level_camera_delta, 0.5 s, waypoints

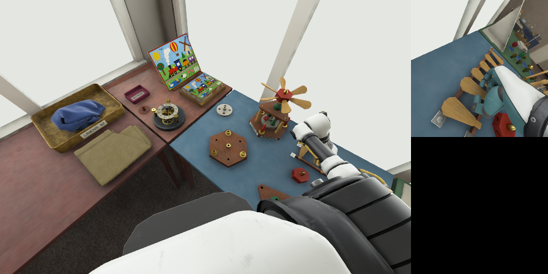R 544 695 347, 0 100 0, 85 0 -53, 12, tips 17 27 107, 17 64 108, 7 45 62, -10 42 56, -22 42 51. Base. Camera 732, 0 83 55, 100 0 0

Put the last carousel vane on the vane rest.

R498524495500497499498t500500500i500500500m500500500r500500500l500500500 B500500500
